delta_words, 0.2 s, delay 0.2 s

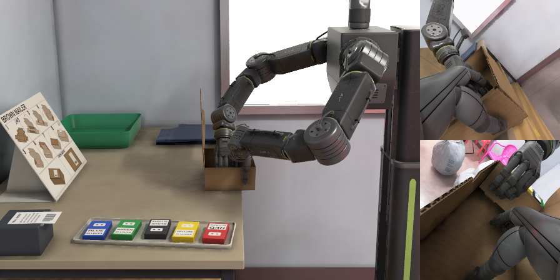R 49 614 1928, -1 100 -2, -1 -2 -100, 81, tips 12 -11 103, 17 87 105, 4 89 103, -11 90 102, -23 87 86. L 96 585 1812, 2 97 24, 3 24 -97, 52, tips 13 -8 104, 18 -71 105, 3 -74 105, -10 -70 102, -23 -71 92. Base. Camera 1425, 0 25 97, 100 2 0

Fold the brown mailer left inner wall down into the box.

R right 1 down 11 away 2 tipaway 1 tipright 1t501502501i500500500m499499502r500500500l500501499 L left 2 down 17 near 6 tipnear 4 cw 1 tipright 1 close 15t500490499i500507500m500505500r500501500l500505500 B500500500
